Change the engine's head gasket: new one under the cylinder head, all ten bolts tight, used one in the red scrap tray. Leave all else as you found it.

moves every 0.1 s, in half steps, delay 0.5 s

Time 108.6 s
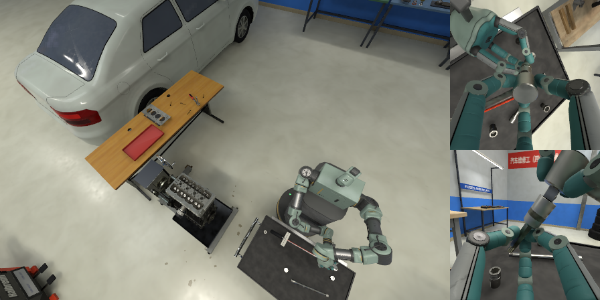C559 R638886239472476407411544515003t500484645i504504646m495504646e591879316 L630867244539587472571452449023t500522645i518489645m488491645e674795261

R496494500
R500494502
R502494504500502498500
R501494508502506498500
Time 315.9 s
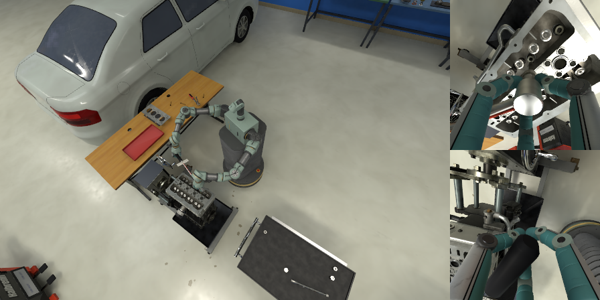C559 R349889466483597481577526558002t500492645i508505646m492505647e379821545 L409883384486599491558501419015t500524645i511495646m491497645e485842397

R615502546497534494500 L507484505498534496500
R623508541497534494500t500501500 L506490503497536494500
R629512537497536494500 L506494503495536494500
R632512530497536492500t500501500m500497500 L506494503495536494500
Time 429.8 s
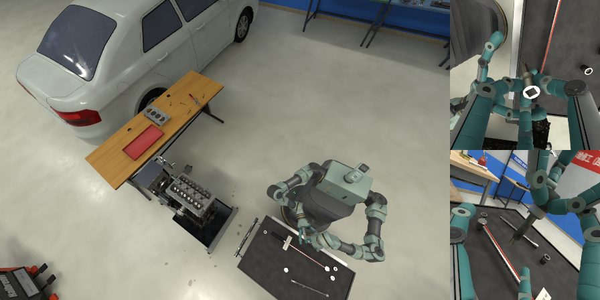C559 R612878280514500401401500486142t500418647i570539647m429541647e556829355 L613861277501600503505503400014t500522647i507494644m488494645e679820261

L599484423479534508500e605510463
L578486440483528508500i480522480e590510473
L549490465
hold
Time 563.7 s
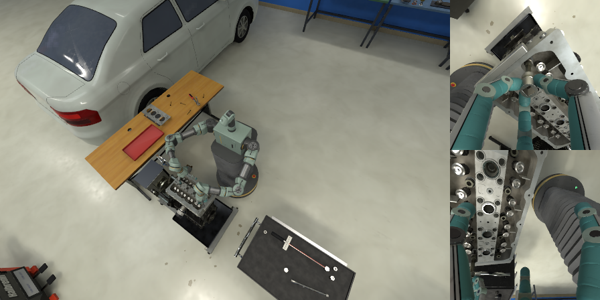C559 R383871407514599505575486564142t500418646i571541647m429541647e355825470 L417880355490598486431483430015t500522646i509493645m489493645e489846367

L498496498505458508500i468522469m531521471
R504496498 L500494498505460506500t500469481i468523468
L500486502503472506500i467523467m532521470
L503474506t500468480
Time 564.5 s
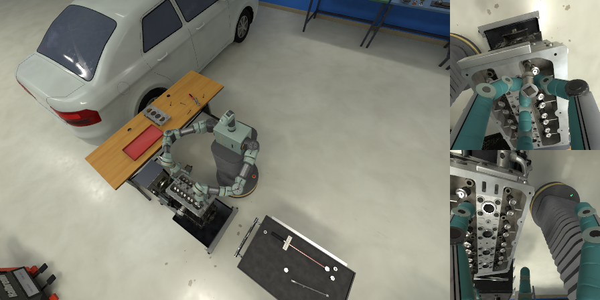C559 R367871418514599505575486564142t500418646i571541647m429541647e350826484 L415880354490598486471483406014t500522646i509493645m489493645e489843367

L414492565
L410498566i468524467m532522470
L435508547500500500500
L468520521
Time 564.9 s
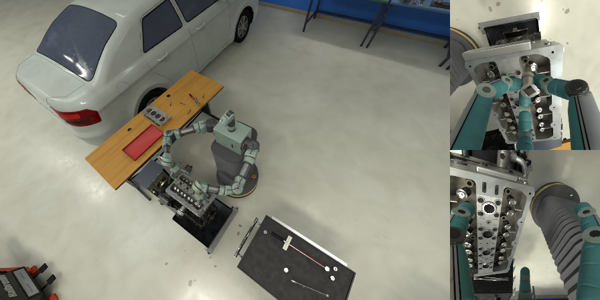C559 R367871418514599505575486564142t500418646i571541647m429541647e350826484 L415874356490598485475483405014t500522646i509493645m489493645e488839366

R506496501 L496520502
hold
L506500499
hold
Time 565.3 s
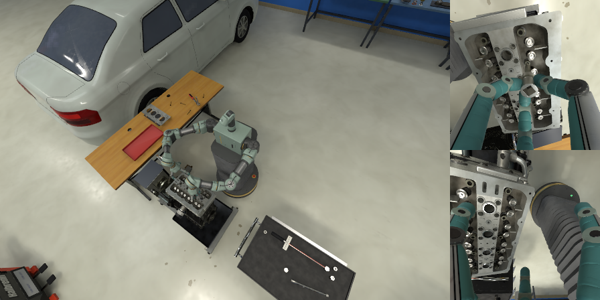C559 R366871418514599505575486564142t500418646i571541647m429541647e350826484 L401872366490598485475483405014t500522646i509493645m489494645e476835373

hold
L502510502498500498500m531522471
L504524498495498494500
L504534496i469525468
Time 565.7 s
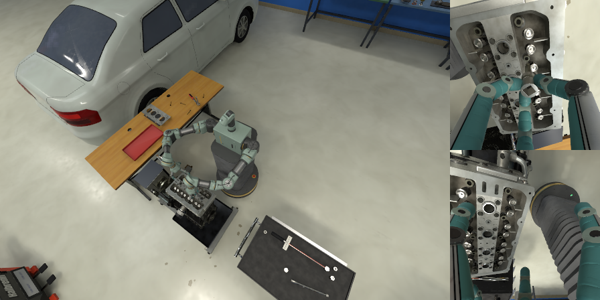C559 R367871418514599505575486564142t500418646i571541647m429541647e350826484 L399875367490598486475484405014t500522646i509494645m490494645e472837376

L502532496
L500524498
L502516500
L502510500
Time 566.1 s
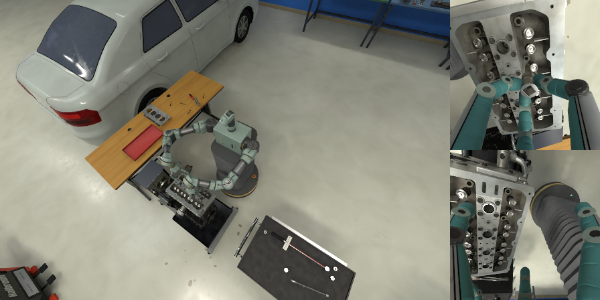C559 R366871418514599505575486564142t500418646i571541647m429541647e350826484 L398876367491598485475483405014t500522646i509494645m489494645e472837376

L504506500
L502504500500494502500m530522472
L502502502500488502500
L502500502500484502500
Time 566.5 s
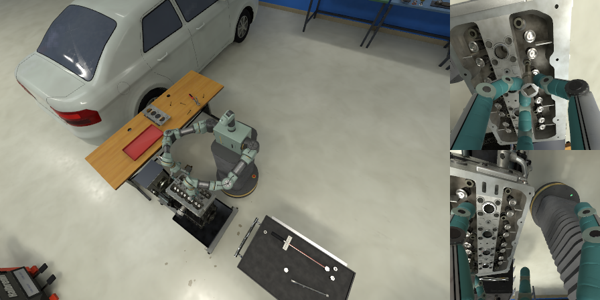C559 R367871418514599505575486564142t500418646i571541647m429541647e350826484 L398882366493598484475482405014t500522646i509494645m490494645e471841377

L502498500502484502500
L502496500502484504500
L504496500502482504500
L506494501500482504500
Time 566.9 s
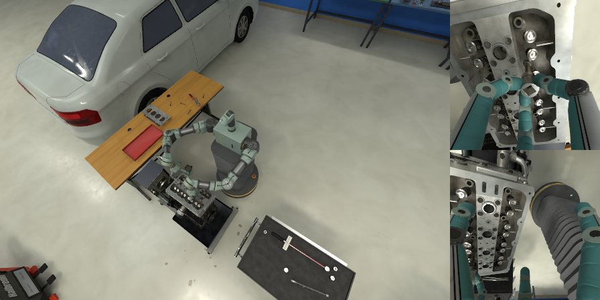C559 R367871418514599505575486564142t500418646i571541647m429541647e350826484 L398884366493598484477482404014t500522646i509494645m490494645e471842377

L506496501502482502500t500467479i469524468m529522473
L504496504502484502500
L503498506502484502500
L501496506500484504500
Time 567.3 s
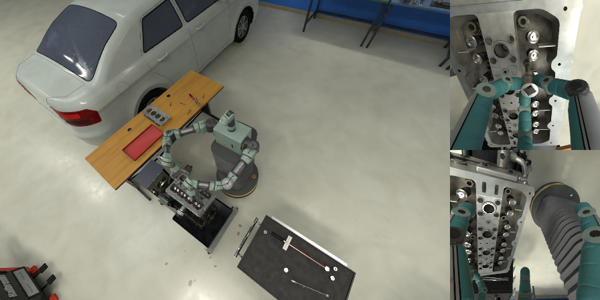C559 R367871418514599505575486564142t500418646i571541647m429541647e350826484 L397885366493598484488483402014t500522646i509494645m490494644e471842377

L498496504502482504500
L498494500502482504500
L500496498502482502500
L502496498502484502500
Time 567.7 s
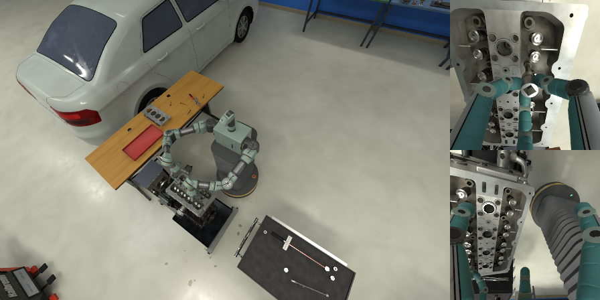C559 R367871418514599505575486564142t500418646i571541647m429541647e350826484 L398884366493599484498484401014t500522646i509494645m490494645e471841377

L504496498502482504500i469524469m528522474
L504498500502480504500
L504500502502474504500
L502502502503468506500
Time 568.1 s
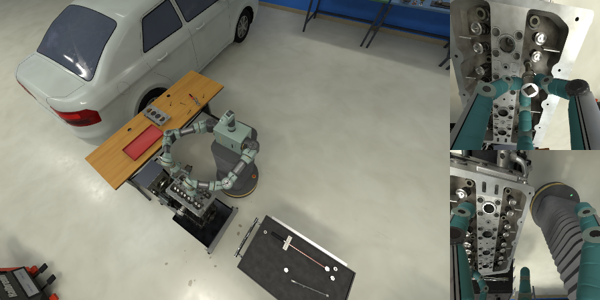C559 R367871418514599505575486564142t500418646i571541647m429541647e350826484 L397884366493599485509485401014t500523646i510495645m490494644e470840377

L502502502503466506500
L502500500502474504500
hold
hold
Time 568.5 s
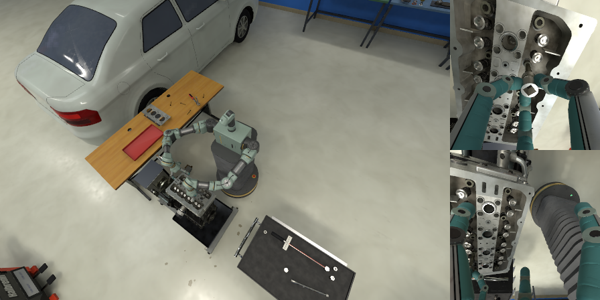C559 R367871418514599505575486564142t500418646i571541647m429541647e350826484 L397885365494599485521487403014t500523646i510495645m490494645e470840377

L504498502
Lt500467478i470524469m527522474
Lt500474485i476520478m522518482
Lt500490496i491508494m508507495
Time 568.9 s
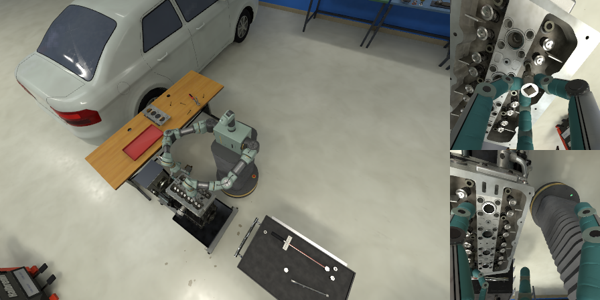C559 R367871418514599505575486564142t500418646i571541647m429541647e350826484 L397885365494599486536489408014t500523646i510495645m490494645e470839377

Lt500501500i500499500m500499500
Lt500502500i501499500m498499500
Lt500502500i502498500m497498500
Lt500503500i503498500m497498500
Lt500509500i515492500m487492501
Lt500507500m488493501
Lt500503500i511494501
Lt500497501
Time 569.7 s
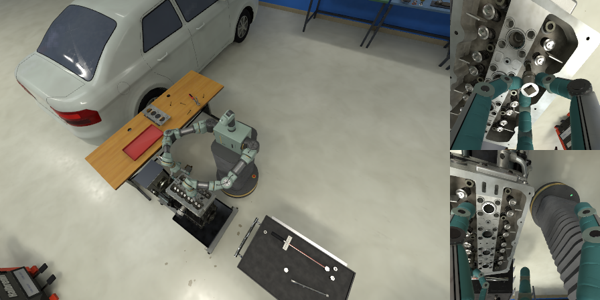C559 R367871418514599505575486564142t500418646i571541647m429541647e350826484 L397885366494599486537489408019t500526646i511493646m488493645e470839377

L504492502m498499501
L505468506t500498500
R508498497 L513444505498502500500
R532504475 L543444485498514498500e528482479
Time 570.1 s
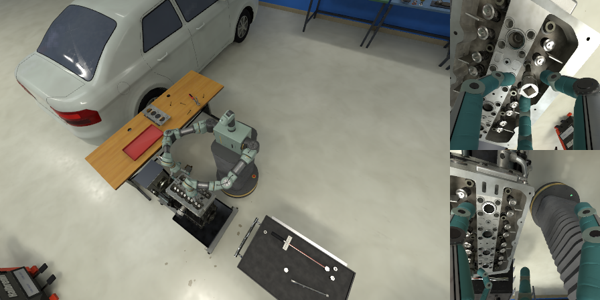C559 R367871418514599505575486564142t500418646i571541647m429541647e350826484 L397886365494599486537489408042t500533646i523487646m477487646e470839377

R559510452 L576462460498528496500
R581516429 L604480439497538494500
R588516422 L611486430497540494500
R590516422 L612486432495540494500
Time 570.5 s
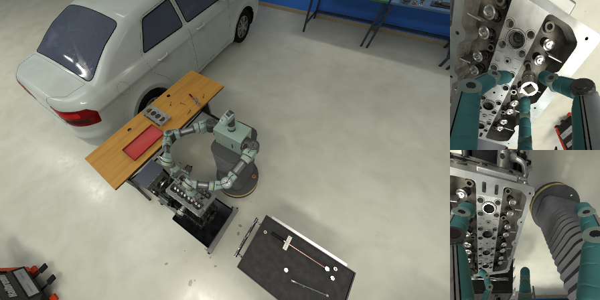C559 R367871418514599505575486564142t500418646i571541647m429541647e350826484 L397883366494599486537489408044t500530647i526485646m474485647e470839377

R587516427 L608486434495540494500
R587518429 L608484436495542494500
R585518429 L608484434495542492500
R587518429 L608486432495542492500e586522479
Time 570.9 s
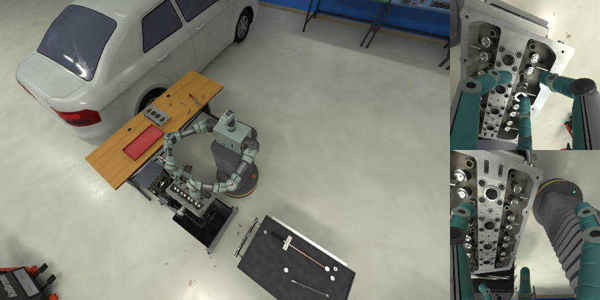C559 R378874408514599505575486564142t500418646i571541647m429541647e354826473 L411877357493599485518486403044t500530646i526485646m474485647e484837368

R583516429 L602486437497538494500e575522484
R570518442 L572490456498526496500
R548516457 L538494478
R519510470
